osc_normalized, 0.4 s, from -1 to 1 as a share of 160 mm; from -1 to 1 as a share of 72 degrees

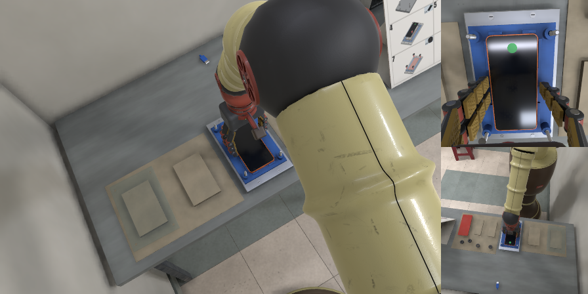R 507 -357 47, -1 0 -100, -46 -89 0, 78. Base. Camera 236 -27 900, 33 -29 -90, -82 -55 -13

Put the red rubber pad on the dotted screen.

[-0.105, -0.159, 0.225, 0.000, 0.000, 0.000, -0.24, 0.000, 0.000, 0.000]
